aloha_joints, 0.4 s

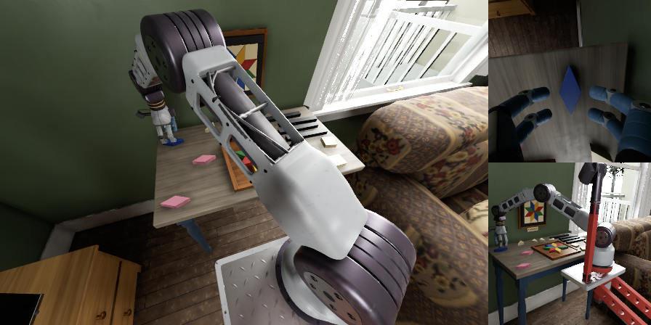R joints -26 57 62 0 60 31, 953 319 47, 0 0 -100, 100 -8 0, 55, tips 19 -35 135, 18 36 135, -18 35 135, -18 -35 135. Torso joints 354. Camera 305 167 541, 62 -19 -76, -29 -96 0
[-0.454, 1.003, 1.083, 0.003, 1.054, 0.537, 0.44, 0.019, -0.035, 0.135, 0.018, 0.036, 0.135, -0.018, 0.035, 0.135, -0.018, -0.035, 0.135, 0.354]

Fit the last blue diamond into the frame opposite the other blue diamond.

[-0.455, 1.024, 1.079, 0.003, 1.037, 0.529, 0.34, 0.019, -0.029, 0.130, 0.018, 0.029, 0.131, -0.018, 0.028, 0.130, -0.018, -0.029, 0.131, 0.354]
